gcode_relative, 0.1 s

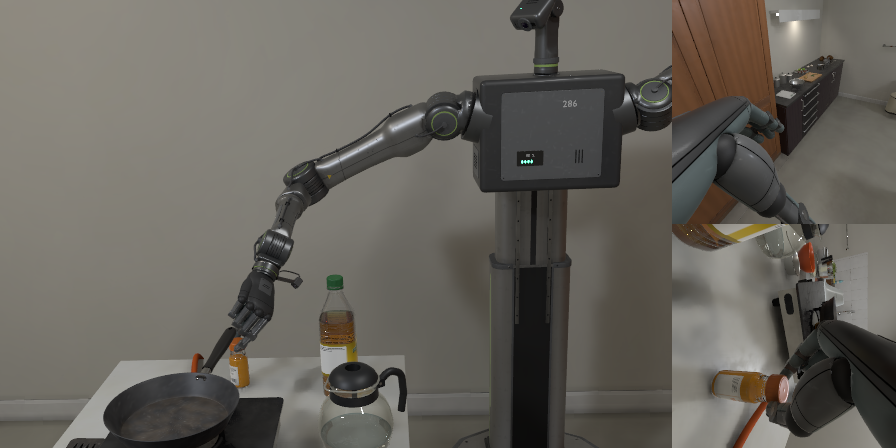R 489 -782 962, 22 -60 -77, 94 34 0, 18, tips 19 31 148, 18 80 149, 8 54 74, -12 51 67, -26 50 61. L 433 413 1534, 49 -23 -84, -62 -77 -15, 114, tips 18 13 147, 25 -124 148, 5 -124 149, -15 -125 145, -33 -123 122. Camera 1987 -413 1656, -96 -8 -27, -7 100 -6

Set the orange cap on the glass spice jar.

T1 G91 G1 X0.4 Y-0.4 Z-2.2 A0.0 B0.0 C0.0 S3.2
